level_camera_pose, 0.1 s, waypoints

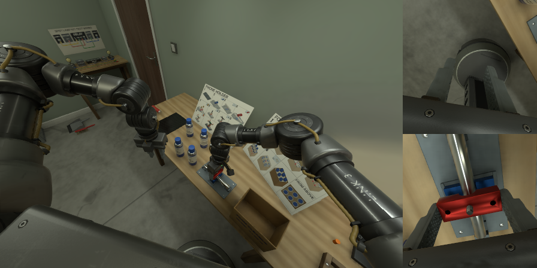R 82 659 359, 0 100 0, -72 0 -69, 75. L -191 484 348, 0 100 0, 99 -1 -10, 39. Base. Camera 726, 0 71 70, 100 0 0
R520665340500600500428500431075 L452621337500600500599499490039 B500500500

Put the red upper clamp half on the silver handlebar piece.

R520670340500600500428500431065 L452621337500600500600500491039
